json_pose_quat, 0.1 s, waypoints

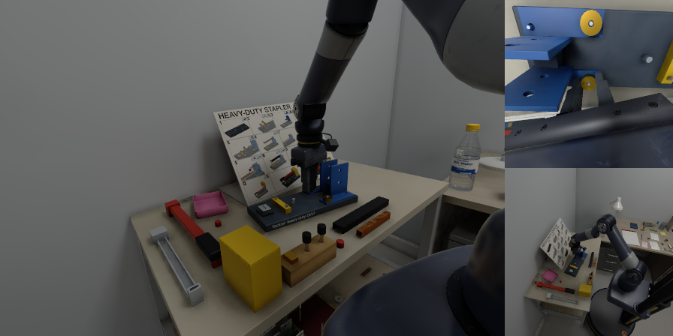R 568 -91 42, 0 0 -100, -39 92 0, 23. Camera 24 268 318, 90 -31 -31, -35 -93 -8
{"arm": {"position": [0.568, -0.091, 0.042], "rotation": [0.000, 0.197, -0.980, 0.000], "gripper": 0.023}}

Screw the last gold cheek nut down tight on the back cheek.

{"arm": {"position": [0.569, -0.091, 0.041], "rotation": [0.001, 0.049, -0.999, 0.000], "gripper": 0.000}}
